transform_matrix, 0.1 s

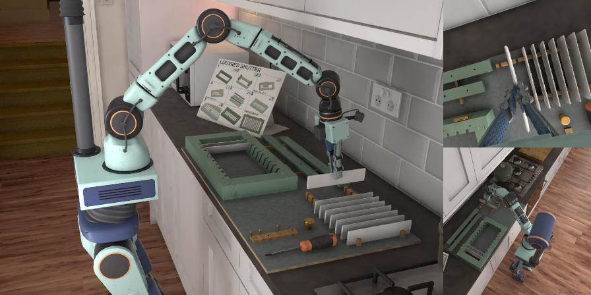R 625 -193 117, 21 2 -98, -1 -100 -2, 5. Base. Camera -135 -1335 712, 30 88 -36, 95 -32 1
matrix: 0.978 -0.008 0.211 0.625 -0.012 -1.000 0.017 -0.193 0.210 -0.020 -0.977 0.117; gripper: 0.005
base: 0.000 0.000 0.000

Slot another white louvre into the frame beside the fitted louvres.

matrix: 0.977 -0.017 0.212 0.605 -0.032 -0.997 0.067 -0.154 0.210 -0.073 -0.975 0.131; gripper: 0.000
